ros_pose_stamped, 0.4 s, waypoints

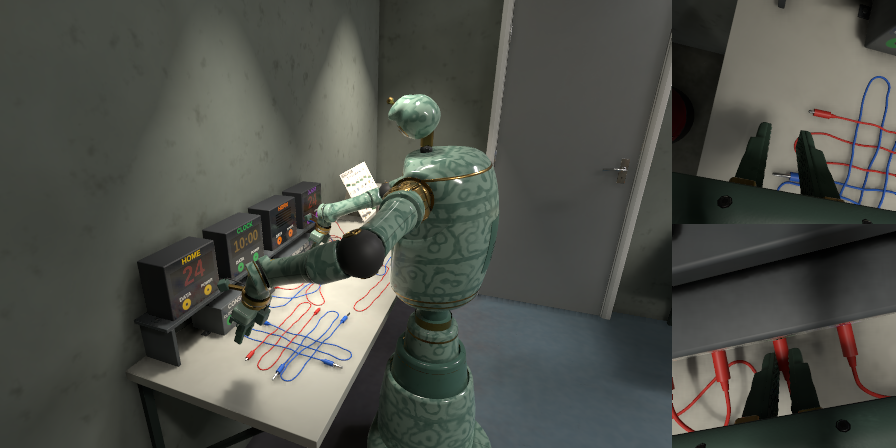R 563 -200 50, 37 0 -93, 1 -100 0, 11. L 411 509 138, 38 -1 -92, 0 -100 1, 25. Base. Camera -158 1192 753, 38 -86 -34, -92 -39 -2
right_pose: {position: {x: 0.5631, y: -0.1995, z: 0.0504}, orientation: {x: 0.982, y: 0.004, z: 0.190, w: 0.001}}
right_gripper: {position: 0.0112}
left_pose: {position: {x: 0.4112, y: 0.5090, z: 0.1377}, orientation: {x: 0.981, y: 0.002, z: 0.196, w: 0.004}}
left_gripper: {position: 0.0255}
base: {forward: 0.0000, left: 0.0000, turn_left: 0.000}

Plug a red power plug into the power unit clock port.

right_pose: {position: {x: 0.5758, y: -0.2003, z: 0.0501}, orientation: {x: 0.981, y: 0.003, z: 0.194, w: 0.001}}
right_gripper: {position: 0.0000}
left_pose: {position: {x: 0.4121, y: 0.5090, z: 0.1372}, orientation: {x: 0.981, y: 0.002, z: 0.196, w: 0.004}}
base: {forward: -0.0002, left: 0.0000, turn_left: 0.000}
